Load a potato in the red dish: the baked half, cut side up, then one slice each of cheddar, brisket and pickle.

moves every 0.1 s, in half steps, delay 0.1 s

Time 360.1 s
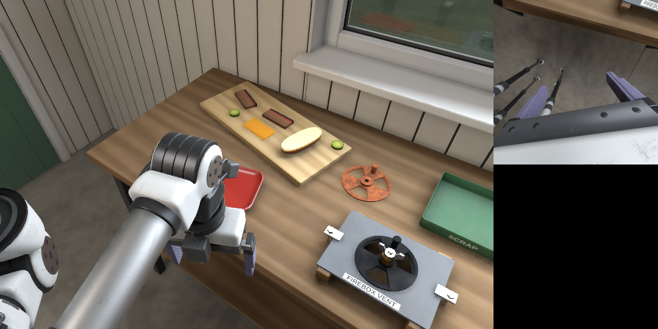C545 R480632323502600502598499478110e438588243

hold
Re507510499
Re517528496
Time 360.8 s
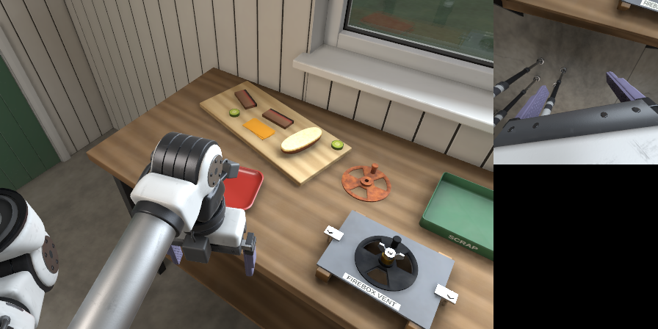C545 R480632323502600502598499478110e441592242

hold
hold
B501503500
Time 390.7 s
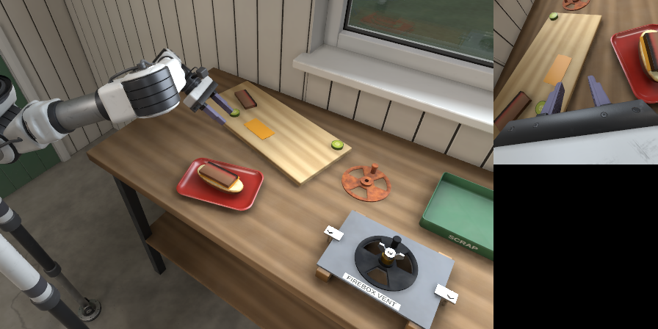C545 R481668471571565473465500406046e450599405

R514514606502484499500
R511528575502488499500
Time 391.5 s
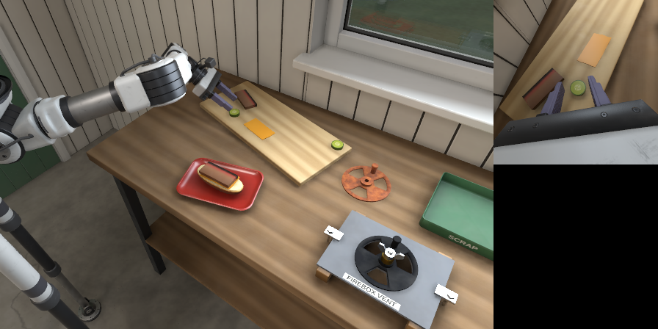C545 R484675491573566481474500403046e450605418

R509518498500498500497
R516534497500498500496
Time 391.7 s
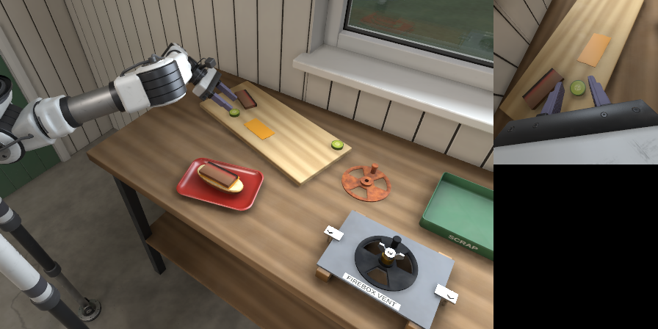C545 R484676491573565481475500403046e450605418

R515542495
R507534499
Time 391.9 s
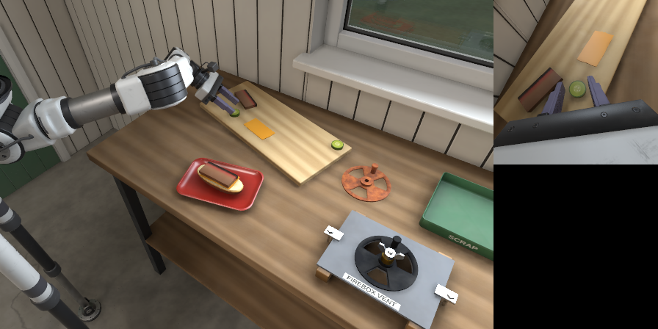C545 R486680490573566481475500403042e451608418

R500518500500500500497
hold
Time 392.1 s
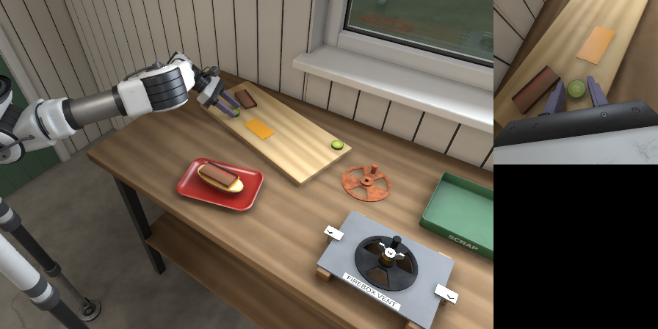C545 R486682490573566481475500403039e451609418

R500500500
R500500500500500500497
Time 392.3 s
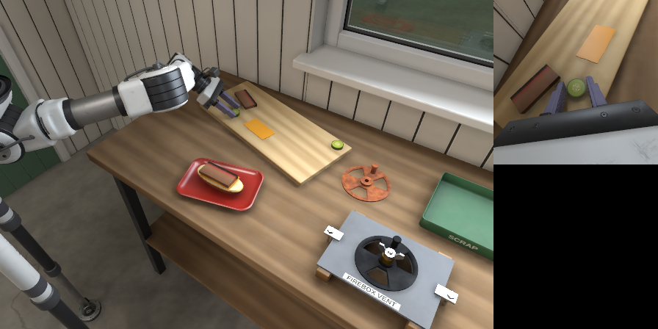C545 R486682490573566481475500403039e451609418

hold
R500500500500500500497
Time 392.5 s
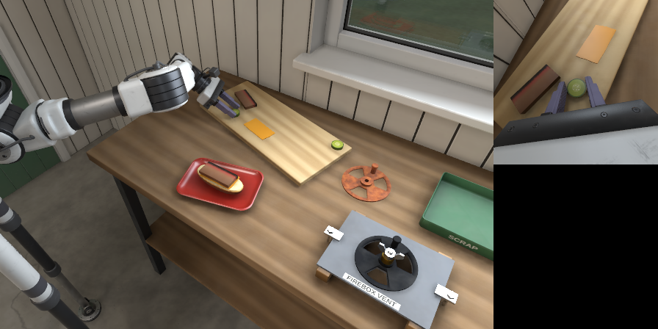C545 R486682490573566481475500403036e451609418

hold
R500498500
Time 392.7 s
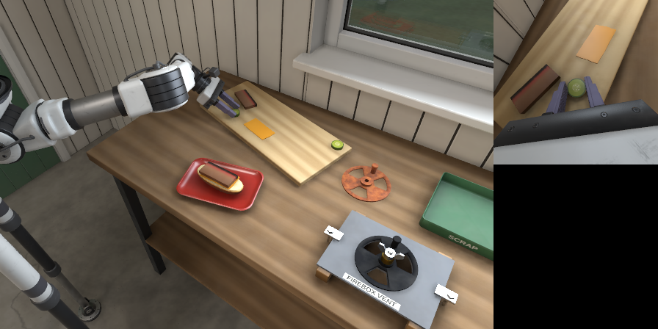C545 R486682490573566481475500403033e451609418

R500480497
R499462493
